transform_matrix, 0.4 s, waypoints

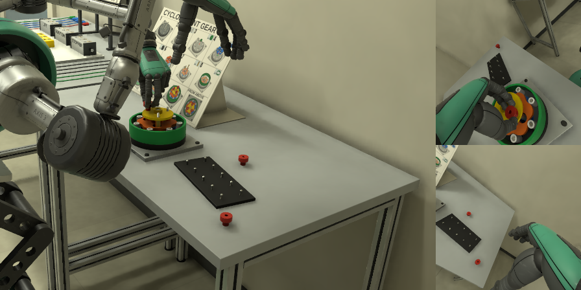R 343 -415 1213, 0 0 -100, 100 0 0, 96, tips 15 -12 123, 21 106 124, 4 106 125, -13 107 122, -28 104 102. L 475 7 963, 0 1 -100, 12 99 1, 18, tips 15 -30 124, 24 -63 125, 6 -64 125, -10 -42 56, -22 -42 51. Base. Camera -217 -1182 1469, 56 71 -41, 80 -59 7
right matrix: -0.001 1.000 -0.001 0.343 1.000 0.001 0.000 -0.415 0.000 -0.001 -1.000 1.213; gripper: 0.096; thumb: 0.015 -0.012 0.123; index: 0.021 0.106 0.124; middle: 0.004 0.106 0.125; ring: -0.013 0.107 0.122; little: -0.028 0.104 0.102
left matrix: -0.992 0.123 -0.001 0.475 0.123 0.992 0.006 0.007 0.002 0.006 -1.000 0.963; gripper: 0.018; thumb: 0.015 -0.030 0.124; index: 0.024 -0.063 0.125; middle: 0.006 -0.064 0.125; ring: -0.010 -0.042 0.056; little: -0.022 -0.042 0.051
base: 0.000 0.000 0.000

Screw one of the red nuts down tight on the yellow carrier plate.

right matrix: -0.001 1.000 0.000 0.343 1.000 0.001 0.000 -0.415 0.000 0.000 -1.000 1.213
left matrix: -0.467 0.885 0.003 0.476 0.885 0.466 0.003 0.006 0.002 0.004 -1.000 0.964; gripper: 0.004; thumb: 0.016 -0.045 0.119; index: 0.022 -0.052 0.122; middle: 0.006 -0.058 0.123; little: -0.022 -0.041 0.052
